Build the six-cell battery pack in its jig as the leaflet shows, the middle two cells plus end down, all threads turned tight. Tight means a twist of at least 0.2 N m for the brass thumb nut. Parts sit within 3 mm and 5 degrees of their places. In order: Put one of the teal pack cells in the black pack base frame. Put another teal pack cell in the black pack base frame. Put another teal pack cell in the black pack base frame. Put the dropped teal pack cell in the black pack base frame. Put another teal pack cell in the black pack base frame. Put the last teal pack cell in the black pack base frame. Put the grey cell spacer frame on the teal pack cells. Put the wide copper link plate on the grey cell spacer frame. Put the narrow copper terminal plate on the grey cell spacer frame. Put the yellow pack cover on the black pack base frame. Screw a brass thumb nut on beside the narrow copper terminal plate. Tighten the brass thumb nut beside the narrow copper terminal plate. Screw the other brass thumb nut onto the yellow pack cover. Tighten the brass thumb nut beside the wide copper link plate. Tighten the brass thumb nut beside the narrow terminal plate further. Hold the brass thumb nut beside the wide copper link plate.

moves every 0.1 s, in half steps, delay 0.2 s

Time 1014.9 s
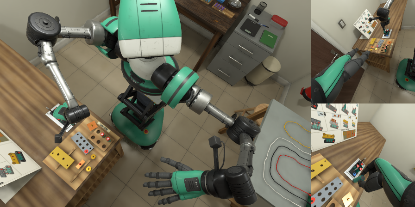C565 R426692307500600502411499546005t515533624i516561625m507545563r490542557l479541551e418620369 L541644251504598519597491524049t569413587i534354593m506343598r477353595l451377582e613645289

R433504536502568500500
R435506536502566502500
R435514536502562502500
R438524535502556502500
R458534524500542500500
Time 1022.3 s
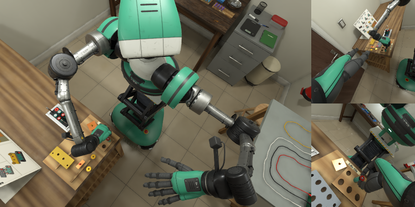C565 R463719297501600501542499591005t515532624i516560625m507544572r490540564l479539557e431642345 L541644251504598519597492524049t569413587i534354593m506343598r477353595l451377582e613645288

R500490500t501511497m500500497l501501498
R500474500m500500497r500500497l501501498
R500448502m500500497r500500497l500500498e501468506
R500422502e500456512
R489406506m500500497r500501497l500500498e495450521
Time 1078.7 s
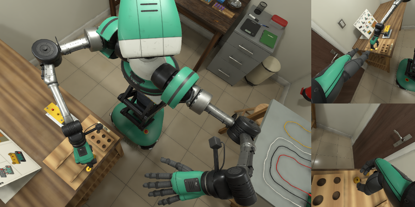C565 R453723270500600502535502406033t515523624i524571625m506570625r490540566l479539560e411648365 L541644250504598519597492524049t569413587i534354593m506343598r477353595l451377582e613644289

hold
R500510502
R500520502500498500500
R500526500
R498526500
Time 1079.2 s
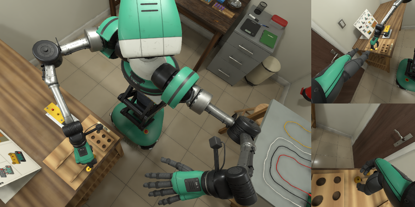C565 R453726270500600501535501406033t515523624i524571625m506570625r490540566l479539560e411650365 L541644251504598519597492524049t569413587i534354593m506343598r477353595l451377582e613644289

R500524500
R500516500
R500506500
hold
hold
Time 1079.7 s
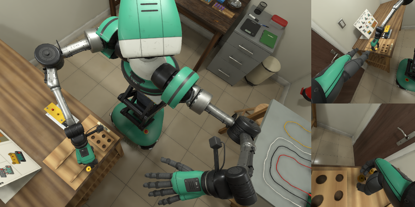C565 R453731270500600501536501407033t515523624i524571625m506570625r490540566l479539560e411653364 L541644251504598519597492524049t569413587i534354593m506343598r477353595l451377582e613644289

Rt500506500i500496500m500495500
hold
Ri500496500
Rt500505500i500496500m500495500
Rt500504500i500496500m500495500
Rt500504500i500496500
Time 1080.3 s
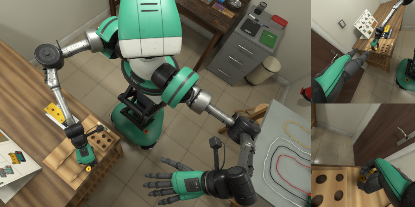C565 R453731270500600501536501407023t515528624i524567625m506566625r490540566l479539560e411653364 L541644251504598519597492524049t569413587i534354593m506343598r477353595l451377582e613644289

Rt500499500i500496500m500501500
Rt500504499i500499500m500498499
Rt500510497i500498499m500495498r500500499l500500498
Rt501513497i499497499m500494498r500500497l501500497
R500492500t501512497i499496499
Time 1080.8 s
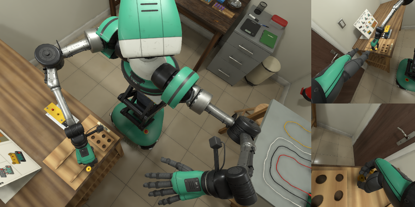C565 R453731270500600501536501407019t515529625i524563626m506564625r490540566l479539560e411653364 L541644251504598519597492524049t569413587i534354593m506343598r477353595l451377582e613644289

R500474500i499495499r500500497l501501497
R500448502500502500500t500510497m500494498r500500497e497468508
R499420504500506500500l501500498e496454512
R490404511500510500500i499495498r500500497l500500498e492446523
R478398523500514500500
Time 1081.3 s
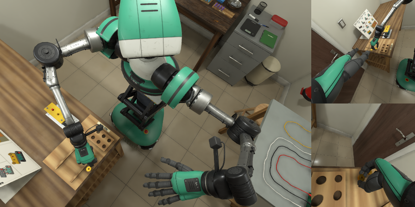C565 R453724270500600501535501406017t515531624i524564626m506563626r490540561l479540556e410647366 L541644250504598519597492524049t569413587i534354593m506343598r477353595l451377582e613645289

R459412540500516500500t501512496i499494498m500493497r500501497l500500498
R442432556500518500500t501514496i499493498l500501498
R428458568500518498500m500492497r500501498
R421482576502520498500r499501498
R418498580502522498500l500501499e479498594
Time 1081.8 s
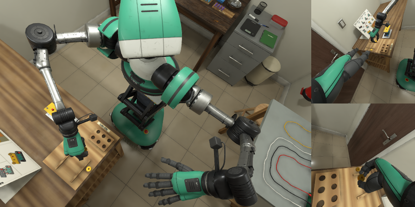C565 R445703278500600500523500403017t515531624i524564625m506563625r490541558l479540553e406638377 L541644250504598520597492524049t569413587i534354593m506343598r477353595l451377582e613645289

R419504578502524500500r499501499 Le502496502
R419504578502526500500
R417504578502528500500
R416506580502528500500
R419506578502528500500
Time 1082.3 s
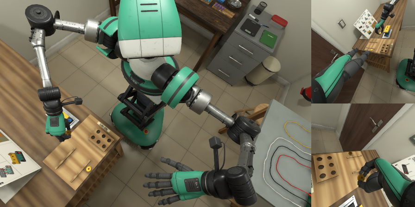C565 R422701299501600500500500400017t515531624i524563625m507563625r490542556l478541551e400639407 L541644250504598519597492524049t569413587i534354593m506343598r477353595l451377582e613644289

R419504578502528498500
R419504578502528500500
R421506576502526500500
R426508571502524500500
R441516555500518500500
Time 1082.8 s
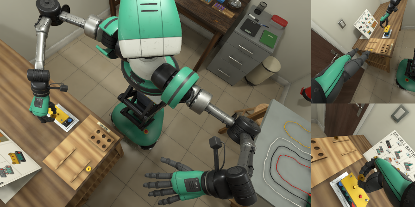C565 R402702318501600501477501403017t515531624i524563625m507563625r490542556l478541551e402645425 L541644251504598519597492524049t569413587i534354593m506343598r477353595l451377582e613644289

R464526533500512500500
R486526514502506500500
R498514502
hold
hold
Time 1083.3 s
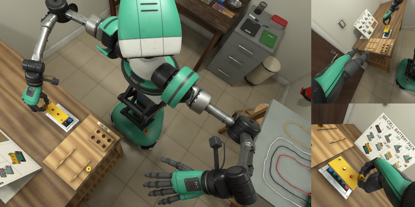C565 R390708330502600501463502407017t515531624i524563625m507563625r490542556l478541551e405650436 L541644251504598519597492524049t569413587i534354593m506343598r477353595l451377582e613644289

hold
R498502502
R498504500500500498500
R498504502
R498502502
R500502502
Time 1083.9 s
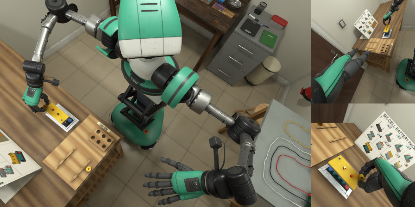C565 R390709329502600501463502407017t515531624i524563625m507563625r490542556l478541551e405650436 L541644251504598519597492524049t569413587i534354593m506343598r477353595l451377582e613644289

R504500501
R502500498
R501500496
R498500498
R496500499
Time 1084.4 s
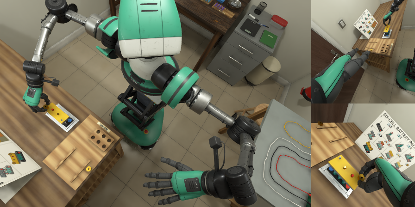C565 R390709329502600501463502407017t515531624i524563625m507563625r490542556l478541551e405650435 L541644251504598519597492524049t569413587i534354593m506343598r477353595l451377582e613644289

R498500502
R500500502
R502502502
R502504500
hold
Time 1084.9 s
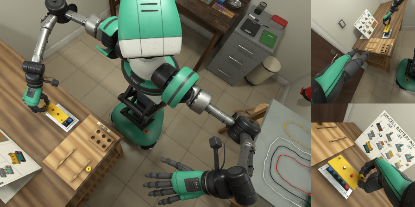C565 R389709329502600501463502407017t516531624i524563625m507562625r490542556l478541551e405650435 L541644251504598519597492524049t569413587i534354593m506343598r477353595l451377582e613644289

hold
hold
R500504500500506500500t502521493i499491497m499490496r500501500
R500510500500514500500t502522492i499490497m499489495
R502508500502526500500t502522492i498489497r500501499e495494491
R502504500502538500500t501519493i498491497m500491496e494490487
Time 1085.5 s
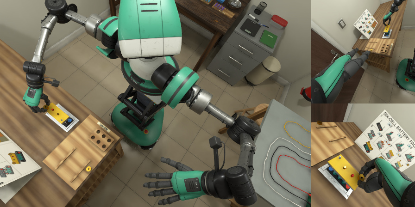C565 R389710329502600501461502408016t516531624i524563625m506562625r490542556l478541551e405651435 L541644251504598519597492524049t569413587i534354593m506343598r477353595l451377582e613644289

R500504500502564500500t502521493i498490497m500490496
R500504500502590500500t502522492
R502504498504606501500
R502504498504614501500
R500504498504616501500
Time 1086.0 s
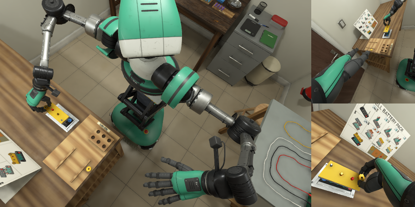C565 R390711329503600501418503442016t516531624i524563625m506562625r490543556l478541551e401647425 L541644251504598519597492524049t569413587i534354593m506343598r477353595l451377582e613644289

R500504500504616501500e488478383
R500504500506616501500
R500502500506618501500
R500504500506618501500e512488403
R500504500504616501500e520468410
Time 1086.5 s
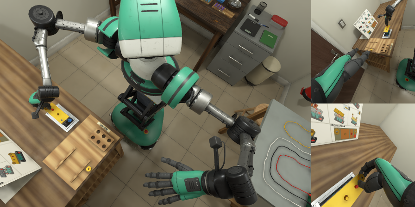C565 R389711329502600501409502541016t516531624i524563625m506562625r490543556l478541551e399643398 L541644251504598519597492524049t569413587i534354593m506343598r477353595l451377582e613645289

R500502502504616501500
R498500500502616500500
R498502500502616498500
R500502502502616498500
R500502502502616498500
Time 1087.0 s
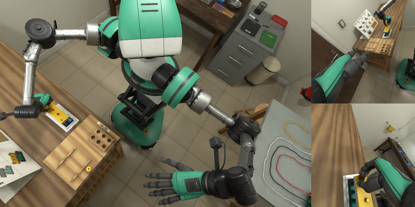C565 R389711329501600501479499598016t516532624i524563625m506562625r490543556l478541551e403642383 L541644250504598519597492524049t569413587i534354593m506343598r477353595l451377582e613644289

R500502502502616500500
R500502502502616500500
R500502502500618500500e485506546
R500502500500618500500
R500502500500616500500
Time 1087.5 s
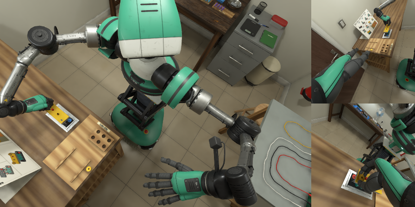C565 R389711329501600502574497567016t515532624i524563625m506562625r490543556l478541551e402648383 L541644250504598519597492524049t569413587i534354593m506343598r477353595l451377582e613644289

R500502500500616500500
R500502500500616500500
R500502500500618500500
R500502500500618500500
R500502500500614502500i498489496
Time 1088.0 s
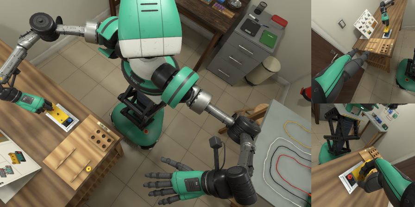C565 R389711329502600503596499470016t516532624i524563625m506562625r490543556l478541551e398649405 L541644251504598519597492524049t569413587i534354593m506343598r477353595l451377582e613645289

R500502500500608502500
R500502500498580500500e517500561
R500500500498540500500
hold
Rt501519494i498491497m500491497
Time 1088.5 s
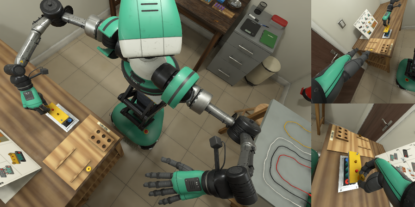C565 R389711330503600502530501404016t516532624i524563625m506562625r490543556l478541551e403649429 L541644251504598519597492524049t569413587i534354593m506343598r477353595l451377582e613645289

Rt501516496i499492498m500493498
R500502500498498500500t500508498i499496499m500497499
R500502500498494500500t500501500i501500500m500500499
R502502500500490500500t500499500i500501500m500501500
R502502500500488500500t500499500i500502500m500501500
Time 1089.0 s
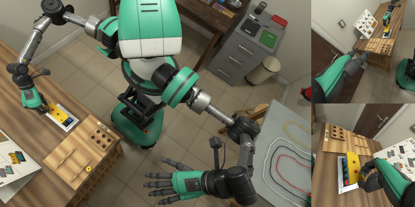C565 R389711330502600502528501404017t516531625i524563625m506562625r490543556l478541551e403649430 L541644251504598519597492524049t569413587i534354593m506343598r477353595l451377582e613645289

R500498500500480500500t500498499i499502500m500502500
R500490500500468500500t500498499i500503500m500503500
R500488500500444500500m500503500
R500492500498414500500i500501500
R498498500498396498500i500499500
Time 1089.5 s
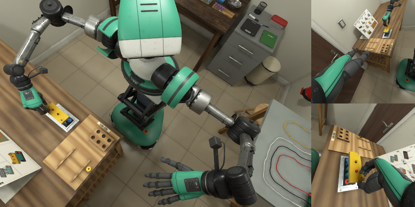C565 R389711330502600502543501410022t516528624i524566625m506565625r490543556l478541551e402649427 L541644251504598519597492524049t569413587i534354593m506343598r477353595l451377582e613645289

R498500498498388498500t500499500i499500500r500498504l500499502e487492391
R498500498498388498500m500501500r500499504l501498505
R500498498500388500500i500501500r500498507l500499504
R500500500500388500500r500500504
R500498500500388500500r500500503l500500502
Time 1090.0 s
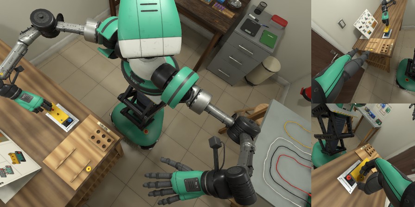C565 R389710329502600501597498477025t515527624i523567625m506567625r490541559l478540553e399648404 L541644251504598519597492524049t569413587i534354593m506343598r477353595l451377582e613644289

R500498500500388500500r500500502
R500498498500388500500r500500502e518480438
R500500498500388500500r500500502l500500502e518468452
R498498498500388502500r500500502
R498498500498388502500
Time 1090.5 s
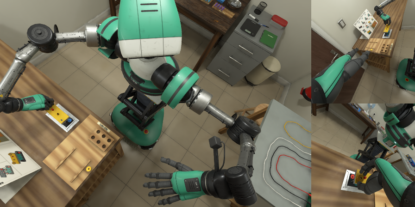C565 R389709329503600501564497577026t515526624i524567625m506568625r490541564l478540557e403645381 L541644251504598519597491524049t569413587i534354593m506343598r477353595l451377582e613645289

R500500500498388502500r500499501l501500501
R500500500498388502500e498468524
R502498500498388500500
R502498500498388500500
R502500500498388500500
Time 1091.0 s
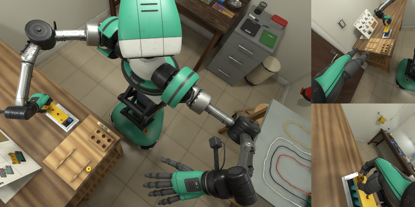C565 R389710329503600501479500598026t515526624i524567625m506568625r490540566l479540559e403639383 L541644251504598519597492524049t569413587i534354593m506343598r477353595l451377582e613645289

R502500500498388500500
R502500500498390500500
R504500501498390500500
R504500503496388499500
R502500502496388497500e504548616
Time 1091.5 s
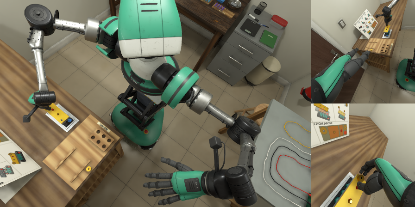C565 R389710329503600502403502524026t515526624i524567625m506568625r490540566l479540559e400636405 L541644251504598519597492524049t569413587i534354593m506343598r477353595l451377582e613644289

R500500502496390497500
R499500504496392499500
R499498504496396499500
R497500504496410499500
R496508501496434497500
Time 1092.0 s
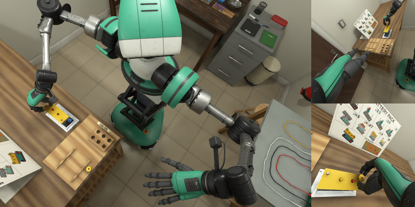C565 R390710329502600503421504438026t515526624i524567625m506568625r490540566l479540559e402645428 L541644251504598519597492524049t569413587i534354593m506343598r477353595l451377582e613645289

R496510499496460497500
R496506499498482498500
hold
hold
hold
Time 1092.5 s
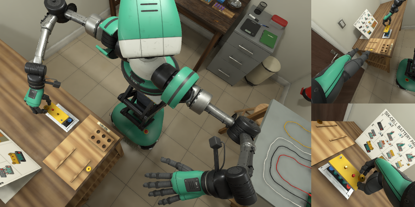C565 R390711329502600502464503407026t515526624i524567625m506568625r490540566l479540559e405649435 L541644251504598519597492524049t569413587i534354593m506343598r477353595l451377582e613645289

R500500502498496500500t500503500i500496500m500495500
R500500502498490500500
R500500502500488500500i500496500m500495500
R500500502500490500500t499503501i500496500m500500499
R502502500500502500500i500496500
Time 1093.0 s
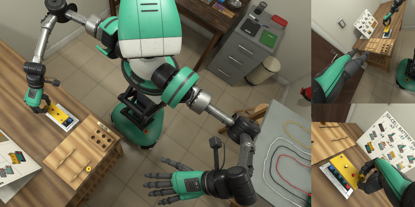C565 R390711329502600501468502405021t516529624i524564625m506565626r490540566l479540559e405650435 L541644251504598519597492524049t569413587i534354593m506343598r477353595l451377582e613645289

R502502500502518498500t499501500i500498500
R502500500502548498500t501507498i499497499m500494499r500500499
R500500500502574500500t502515495i498493498m500490498r500500497l500500498e493502481
R500500498502594502500t503521492i498490496m499487495 Le502498502
R500500498504606503500m499488495r500500497l501500497e478488434
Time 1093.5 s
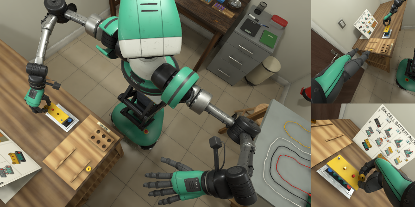C565 R390711330503600502443503418017t515531624i524562625m506564625r490540565l479540559e404650433 L541644251504598519597492524049t569413587i534354593m506343598r477353595l451377582e613645288

R500500498504610503500r500500497
R498500498504612503500t503519493m500489496l501501498
R498500498504612501500r500500497l500500498e486472386
R498500498504612501500m500490496l500500498
R498498498504612501500r500501497l500500498
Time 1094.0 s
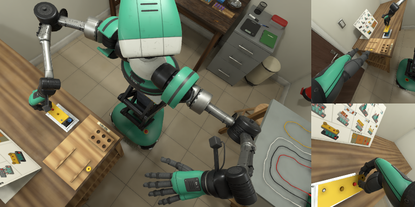C565 R390712329503600501400503492015t515532624i524561625m506563625r490540561l479540555e400647417 L541644251504598519597492524049t569413587i534354593m506343598r477353595l451377582e613644289

R498500500504612501500e508488402
R500500500504612501500r500501498l500501498e517468407
R498498500504612501500e519472418
R498498500504612501500r500501498l500501498e521480432
R498498500502612500500
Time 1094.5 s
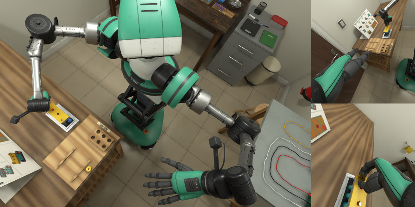C565 R389711329502600501448500585015t515532624i524561625m506563625r490541558l478541552e402640388 L541644251504598519597492524049t569413587i534354593m506343598r477353595l451377582e613645289

R498498500502612500500
R500498502502612498500r499501499
R500498502502612500500
R500498502502612500500e494516513
R500498502502612500500
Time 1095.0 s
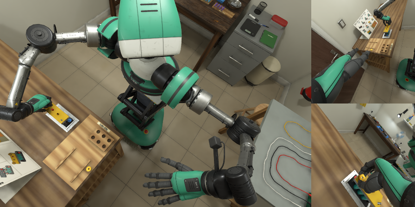C565 R389711329502600502536497593015t515532623i524561625m506563625r490542556l478541551e404643380 L541644251504598519597492524049t569413587i534354593m506343598r477353595l451377582e613645289

R500498502500610502500
R500498502500610502500
R502500502502612500500
R502500502502612500500
R502500500500612502500
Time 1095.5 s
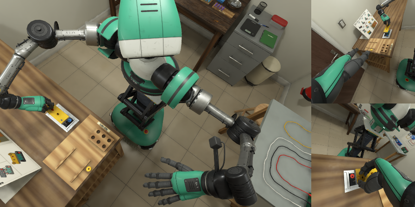C565 R389712330502600502599498510015t515532623i524561625m506563625r490542556l478541551e399647394 L541644251504598519597492524049t569413587i534354593m506343598r477353595l451377582e613645289

R502500500500612502500
R502500500500612502500
R502500500500610502500
R502500500500608502500
R502500500500584502500
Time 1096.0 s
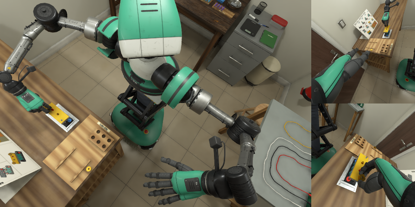C565 R389712330502600503562501421015t516532623i524561625m506563625r490542556l478541551e400648421 L541644251504598519597492524049t569413587i534354593m506343598r477353595l451377582e613645289

R500500500498542502500
R500500500
Rt501512496i498494498m500493498r500501500
hold
R500498500500498500500t501507498i499497499m500496499
